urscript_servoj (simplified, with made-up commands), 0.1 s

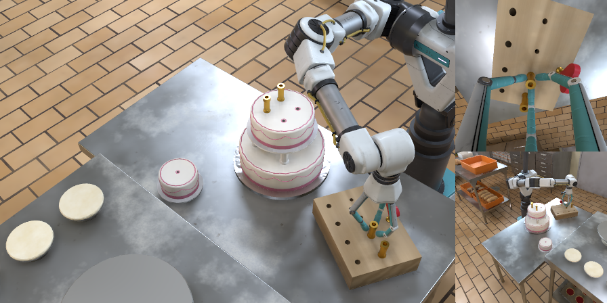R joints 123 -5 -106 71 -66 81 108, 532 212 102, 0 0 -100, -80 60 0, 22, tips 0 -17 199, 15 8 199, -15 9 199. Torso joints 183. Base. Camera 1246 674 1292, -37 -56 -74, -80 60 -6
servoj([2.1382, -0.0947, -1.8423, 1.2309, -1.1494, 1.4106, 1.8924])
rq_move(223)
set_thumb([0.000, -0.017, 0.199])
set_index([0.015, 0.008, 0.199])
set_middle([-0.015, 0.009, 0.199])
set_torso([0.183])
set_base([0.000, 0.000, 0.0000])

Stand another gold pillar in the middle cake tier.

servoj([2.1339, -0.0946, -1.8448, 1.2334, -1.1532, 1.4057, 1.8935])
rq_move(235)
set_thumb([0.000, -0.012, 0.199])
set_index([0.011, 0.006, 0.199])
set_middle([-0.011, 0.007, 0.199])
set_base([0.000, 0.000, 0.0001])
